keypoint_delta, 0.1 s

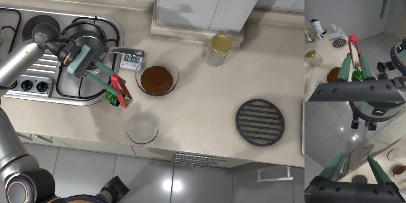R 115 691 -107, 0 100 0, -62 0 79, 80. L -94 707 271, 79 41 -46, -50 0 -87, 25. Camera 976, 0 95 31, 100 0 0

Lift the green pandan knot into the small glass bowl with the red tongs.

R500500500 L534519469499487493494488474
